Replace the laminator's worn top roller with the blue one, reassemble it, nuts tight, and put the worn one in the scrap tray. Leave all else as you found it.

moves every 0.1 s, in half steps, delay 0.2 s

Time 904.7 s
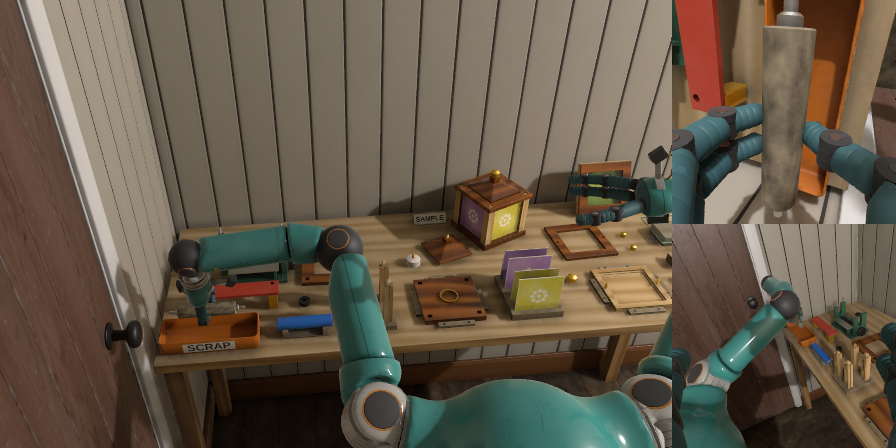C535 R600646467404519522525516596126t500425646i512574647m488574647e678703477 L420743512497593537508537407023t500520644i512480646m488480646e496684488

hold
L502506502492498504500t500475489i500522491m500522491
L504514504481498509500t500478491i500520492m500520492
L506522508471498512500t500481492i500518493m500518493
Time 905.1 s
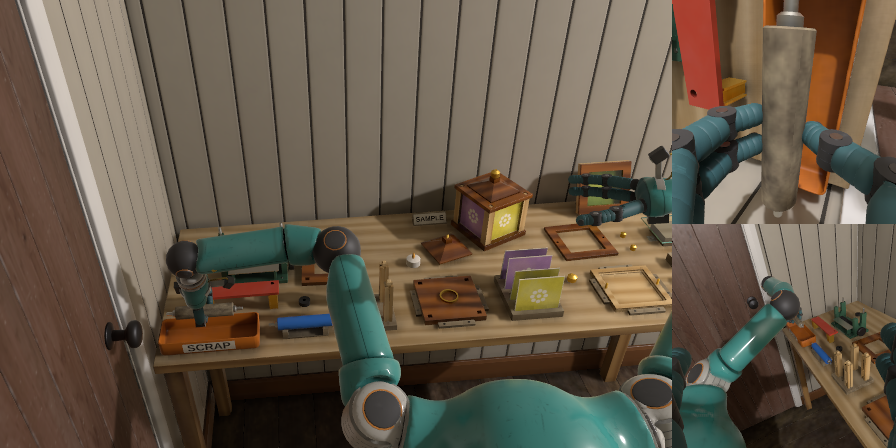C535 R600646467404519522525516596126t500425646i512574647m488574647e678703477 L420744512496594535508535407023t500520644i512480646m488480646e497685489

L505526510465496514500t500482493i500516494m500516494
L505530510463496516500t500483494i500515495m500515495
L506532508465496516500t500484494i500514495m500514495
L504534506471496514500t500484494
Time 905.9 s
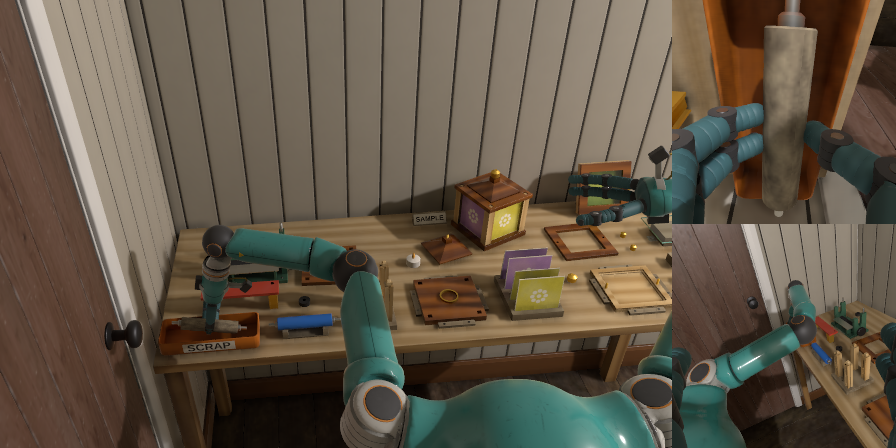C535 R600646467404519522525516596126t500425646i512574647m488574647e678703477 L421757514478597495509497400024t500521645i512480646m488480646e505706496

Le500500500
hold
hold
Lt500489496i500509497m500509497
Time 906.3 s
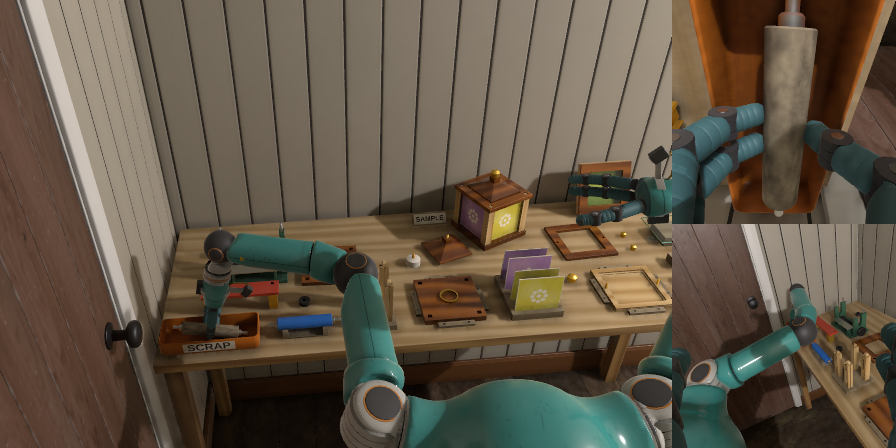C535 R600646467404519522525516596126t500425646i512574647m488574647e678703477 L421759514478597495509497400024t500521645i512480646m488480646e506707496

L500496500t500496499i500503499m500503499
L502480500t500501500i500499500m500499500
L504464500t500502500i500498500m500498500
L514458499504500500500t500503500i500497500m500497500
L530462496510500497500t500505500i500495500m500495500
L562474493518502493500t500513500i500487500m500487500e559460491
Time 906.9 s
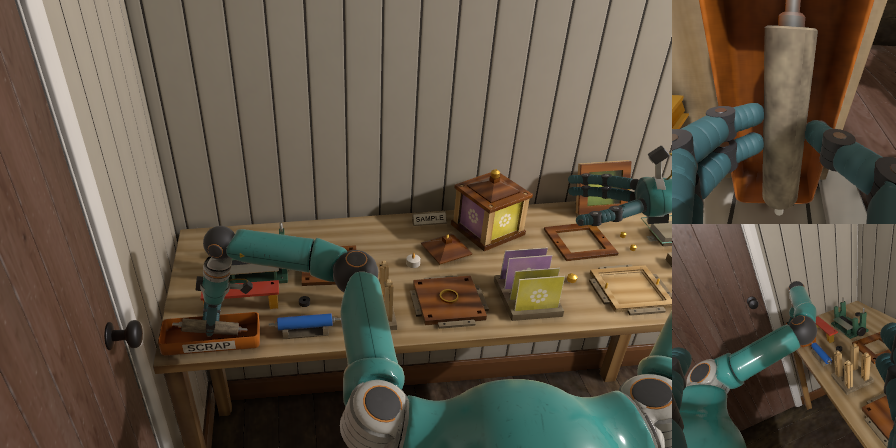C535 R600646467404519522525516596126t500425646i512574647m488574647e678703477 L422754514478597495509497400028t500523645i512478646m488478646e507703496

L591486491527504491500t500520500i500479500m500479500e587460487
L611494490531504490500t500518500i500481500m500481500e599462479
L617500490533504488500e602464472
L619502489535504488500t500505500e602468464
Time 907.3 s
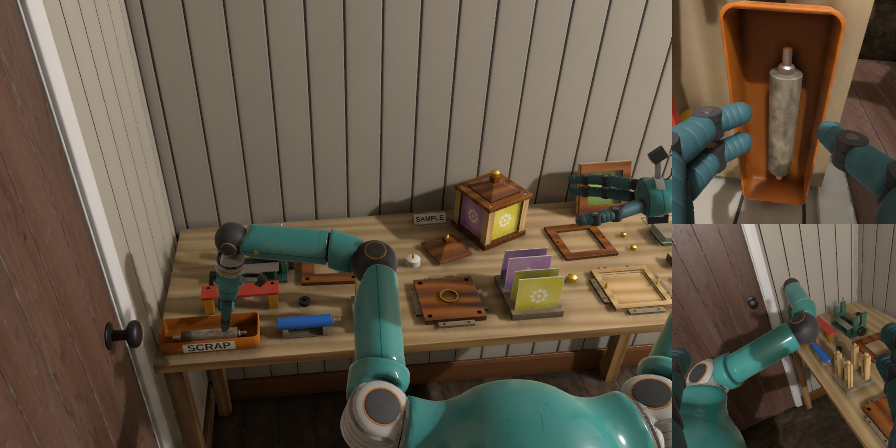C535 R600646467404519522525516596126t500425646i512574647m488574647e678703477 L437749513483598512507513401059t500539646i512463647m488462647e523695493

L617500488535504488500
L609500490531504490500
L593500491527504491500
L568502494520504493500
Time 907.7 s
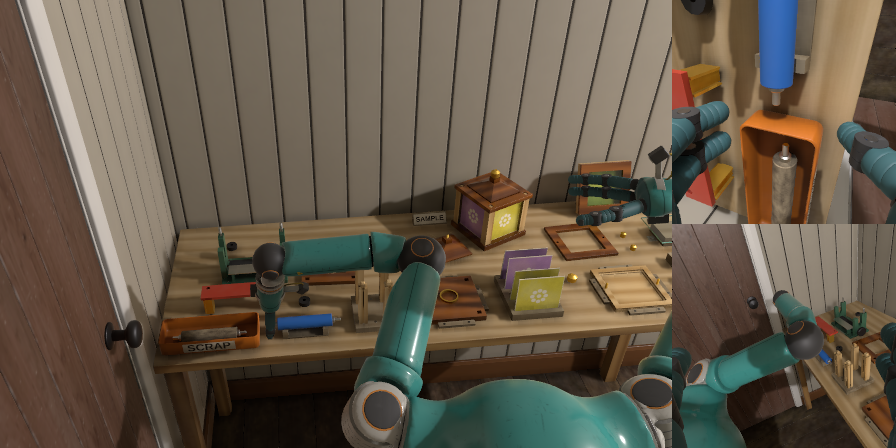C535 R600646467404519522525516596126t500425646i512574647m488574647e678703477 L463749511491592537506538408075t500546646i512455646m488454646e545690484

L544500496514502495500
L522500497
Le500490494
hold
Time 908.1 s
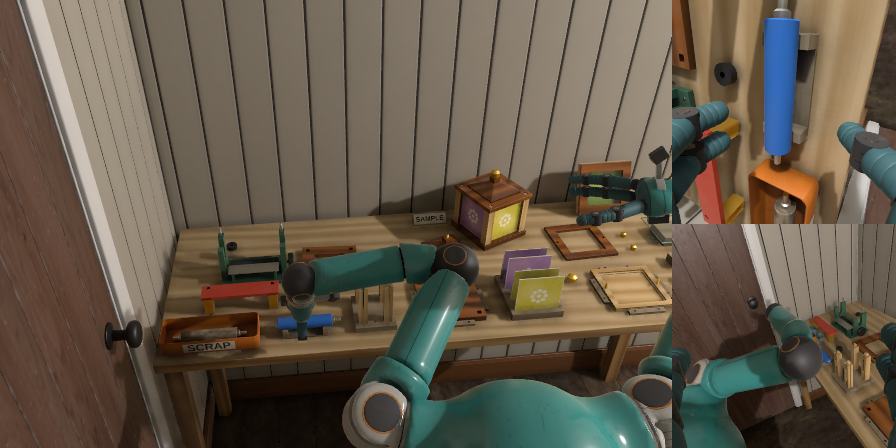C535 R600646467404519522525516596126t500425646i512574647m488574647e678703477 L476749510495586550506550414075t500547646i512454646m488454646e554690479

hold
L497520514t500496500i500505500m500505500
L496538528t500488500i500512500m500512500
L496548534t500488500i500512500m500512500
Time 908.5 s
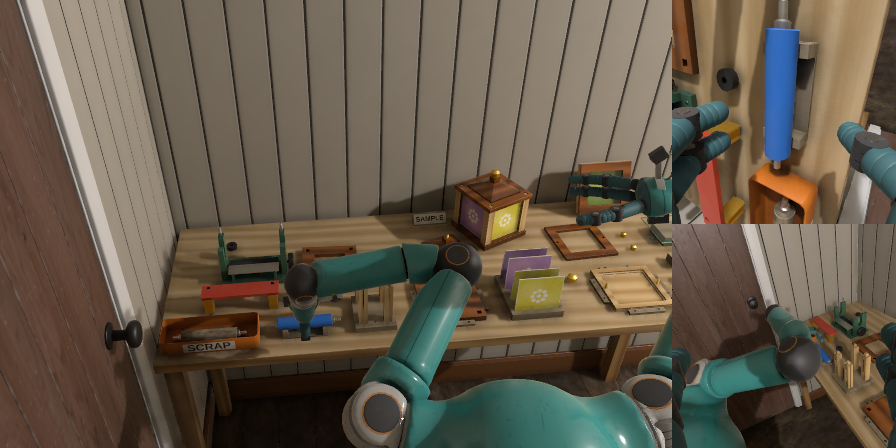C535 R600646467404519522525516596126t500425646i512574647m488574647e678703477 L477749510496587550506550414075t500547646i512454646m488454646e553689479

L496548532t500488500i500512500m500512500
L499538524t500488500i500512500m500512500
L499524514t500488500i500512500m500512500
L500510508t500487500i500512500m500512500
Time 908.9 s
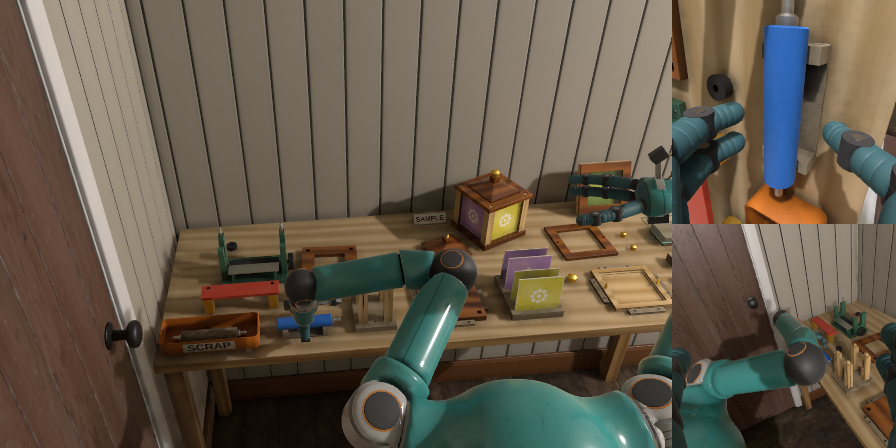C535 R600646467404519522525516596126t500425646i512574647m488574647e678703477 L476759517496587549506550413048t500533646i512468646m488468646e552697483

Lt500495500
Lt500492497i500506498m500506498
Lt500480491i500514495m500514495
L500500498500498498500t500468483i500523490m500523490
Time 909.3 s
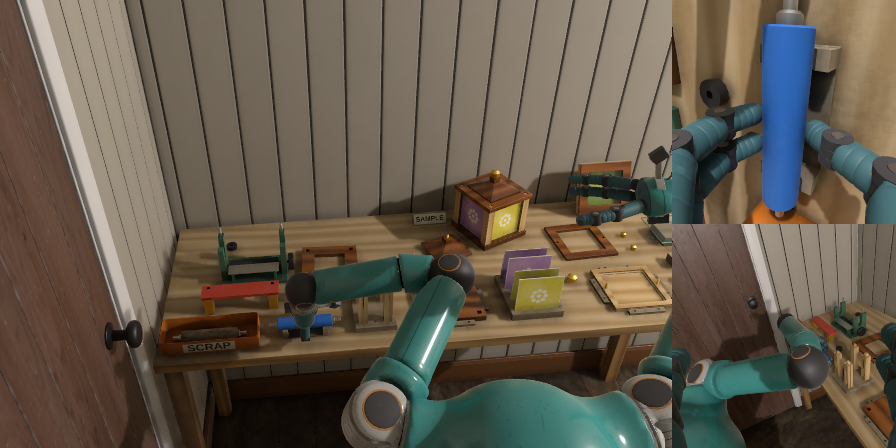C535 R600646467404519522525516596126t500425646i512574647m488574647e678703477 L476761519496587550506550414026t500522646i512479647m488479647e552698483

Lt500468483i500524490m500524490
L500498500500500500500t500468483i500526489m500526489
L500496500
L500478500
L500454500
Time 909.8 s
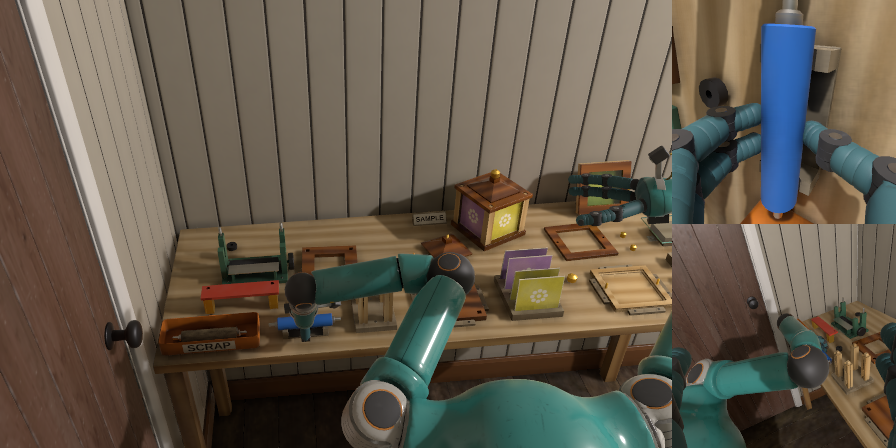C535 R600646467404519522525516596126t500425646i512574647m488574647e678703477 L476762519496587550507550414023t500519644i512479646m488479646e552698483

L500430500e501454484
L500416498e499446480
L500410498e501454480
L500412500e501478490
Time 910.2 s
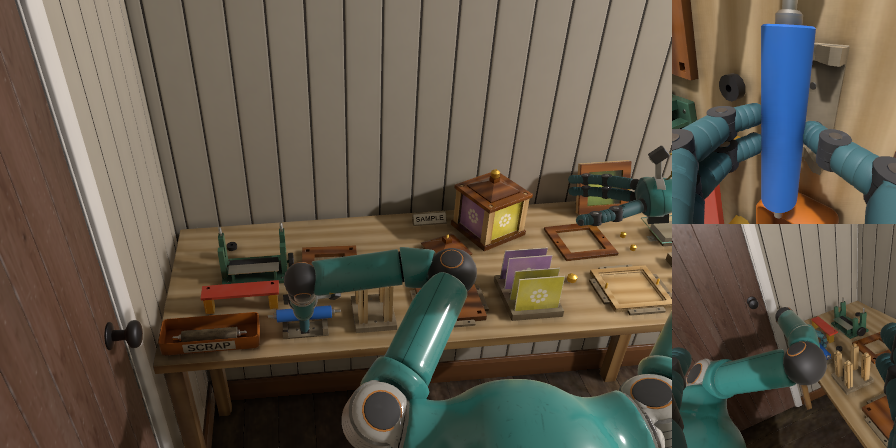C535 R600646467404519522525516596126t500425646i512574647m488574647e678703477 L476750519496587550507550414023t500520644i512479646m488479646e552690480

L500412500e500490496
L500418500e494496502
L500436500e494492500
L500456500
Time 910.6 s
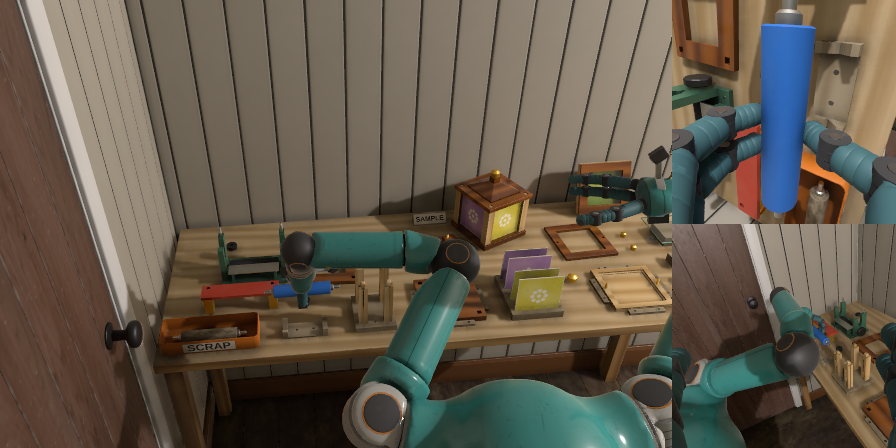C535 R600646467404519522525516596126t500425646i512574647m488574647e678703477 L476731519496587549507550413023t500520644i512479646m488479646e552686479

L500476500
hold
hold
hold
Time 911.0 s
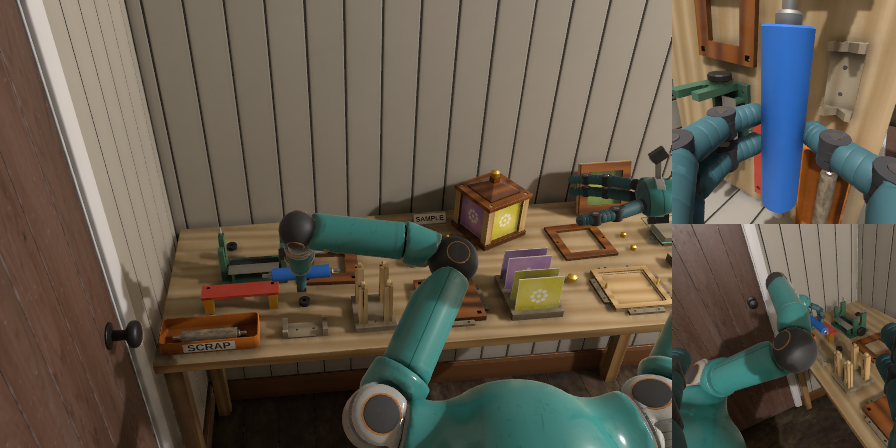C535 R600646467404519522525516596126t500425646i512574647m488574647e678703477 L476723519496587549507550413023t500520644i512479646m488479646e551684478

hold
B501500500
B507501500
B518502500
B530504500
B542506500
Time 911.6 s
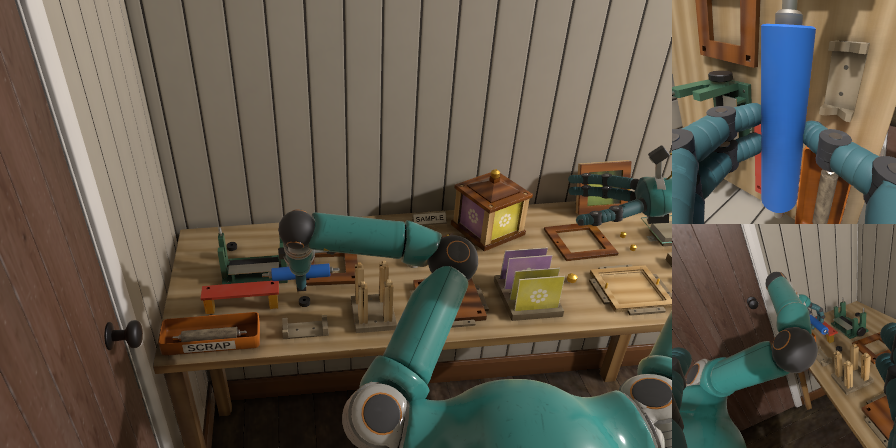C535 R600646467404519522525515596126t500425646i512574647m488574647e678703478 L476723519496587550507550414023t500520644i512479646m488479646e551685479

B551507500
B558508501
B562508501
B563508500
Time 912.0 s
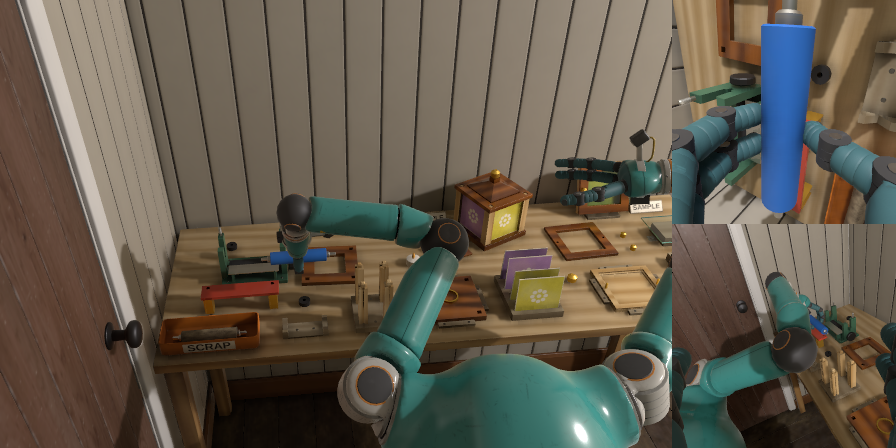C535 R597646488404519522525515596126t500425646i512574647m488574647e675703501 L473723539496587550507550414023t500520644i512479646m488479646e548685503

B562508500
B558508500
Lt500469484 B551507500
B542506500
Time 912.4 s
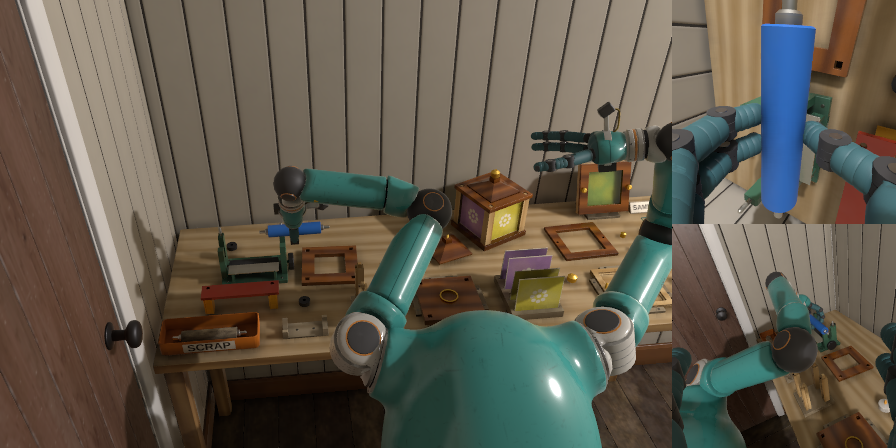C535 R593646516404519522525516596126t500425646i512574647m488574647e671703528 L469723567496587549507550413023t500520644i512479646m488479646e544685530

B532504501
B520502501
B508501500
L500496494502500500500
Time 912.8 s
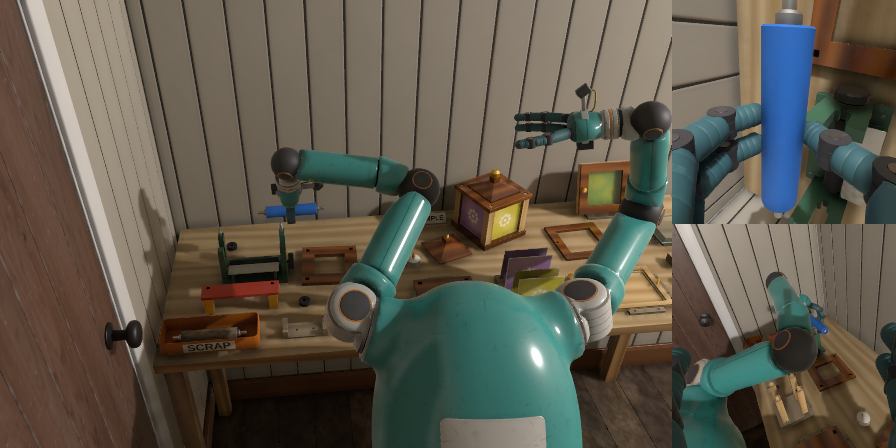C535 R591647533404519521525516596126t500425646i512574647m488574647e669703543 L467723584496587549507549413023t500520644i512479646m488479646e542685544

hold
hold
hold
hold
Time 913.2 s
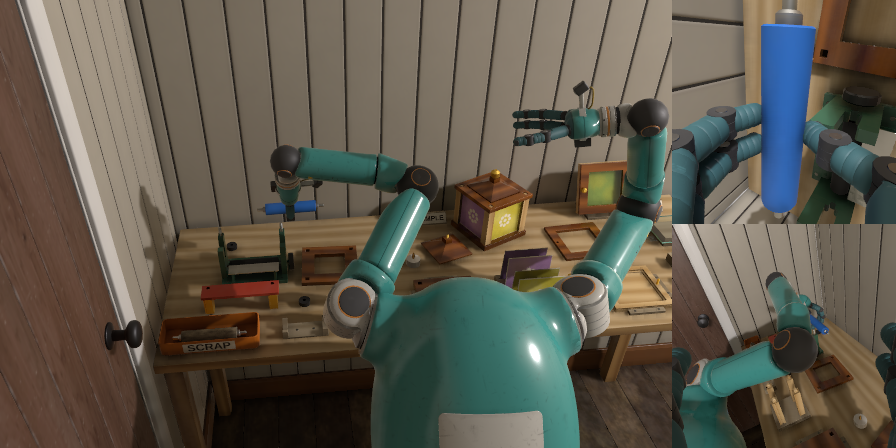C535 R591646533404519522525515596126t500425646i512574647m488574647e669703543 L467723584496586550507550414023t500520644i512479646m488479646e542684544

hold
hold
L478500493494500500500
L453502483488500499500
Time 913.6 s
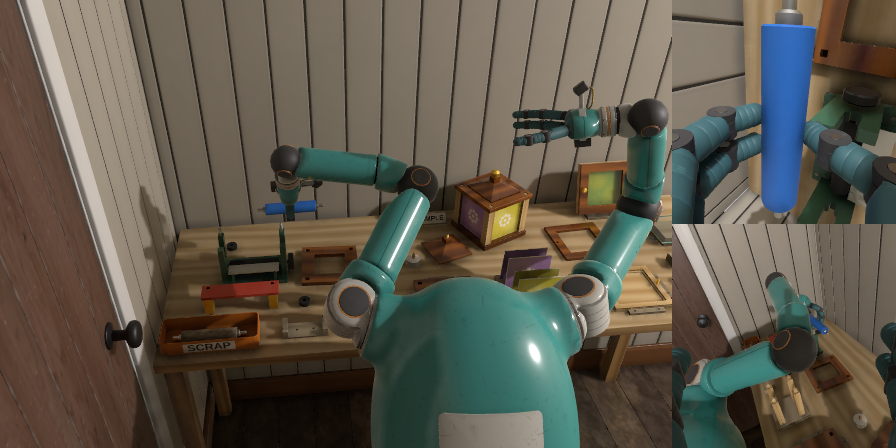C535 R591646533404519522525516596126t500425646i512574647m488574647e669703543 L467723585496587550507550414023t500520644i512479646m488479646e542685545

L425506476482500499500
L409512471476500497500
L410528469476500497500
L421544474480500499500e422508526
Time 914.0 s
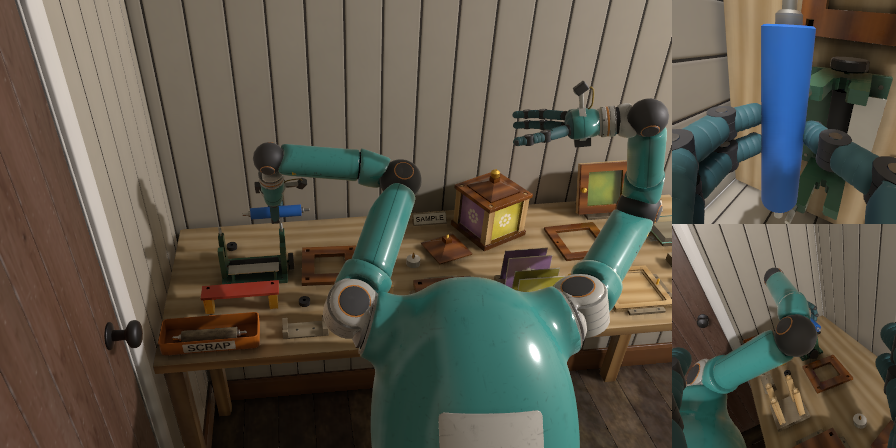C535 R591646533404519522525516596126t500425646i512574647m488574647e669703543 L452725580497592538508538408023t500520644i512479646m488479646e527682551

L449548483486500499500
L474540491t500470485i500527488m500526488
L492522498498500502500
hold
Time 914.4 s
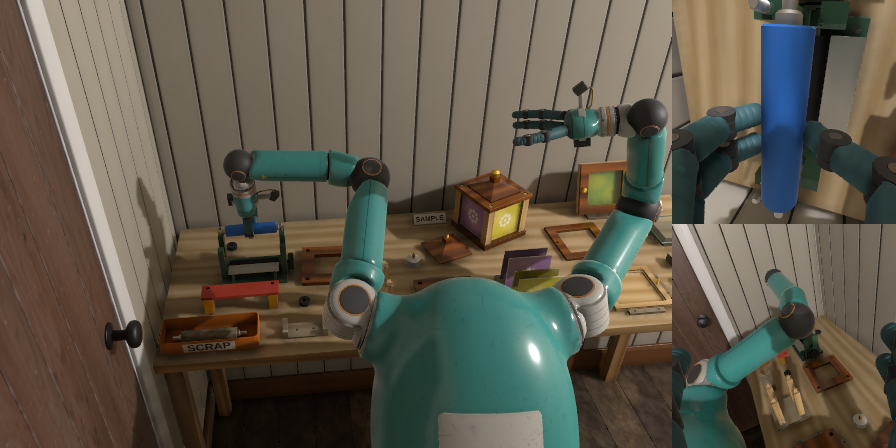C535 R591646534404519522525516596126t500425646i512574647m488574647e669703543 L440733576498596528508528404023t500520644i512479646m488479646e516684555

hold
hold
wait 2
L502520500498500500500
L502542502494500500500
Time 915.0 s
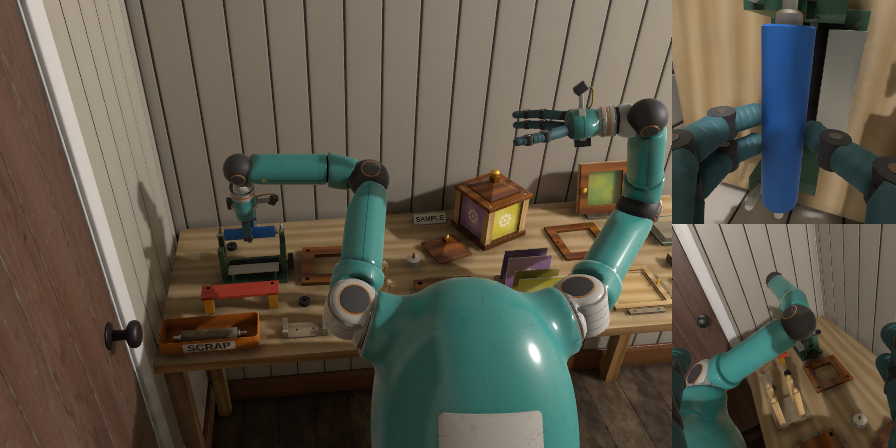C535 R591646533404519522525516596126t500425646i512574647m488574647e669703543 L440735575497596527508528404023t500520644i512480646m488480646e516686555

L502558504
L502562502498502500500
L500552500
L500538500e504514504
